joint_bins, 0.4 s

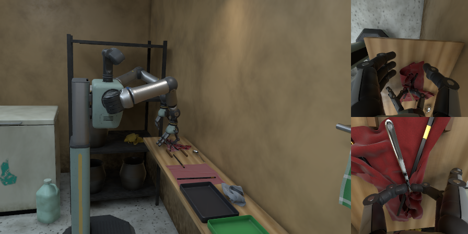R joints 110 -4 -128 87 -51 27 -3, 495 40 11, -9 0 -100, -99 -11 9, 4, tips 0 -13 127, 23 91 139, 0 9 129, -23 91 139. L joints 116 42 -119 114 -72 13 -22, 488 221 90, 1 -1 -100, 100 -2 1, 59, tips 0 39 145, 23 -38 147, 0 -38 147, -23 -38 146. Torso joints 709. Base. Camera -91 -1903 691, 29 93 -23, 96 -29 6

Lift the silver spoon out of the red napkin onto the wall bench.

128 128 128 128 128 128 128 15 128 128 128 128 133 124 128 129 128 128 132 125 128 128 128 128 128 128 128 121 128 128 128 128 128 128 128 128 128 128 128 128 128 128 128 128
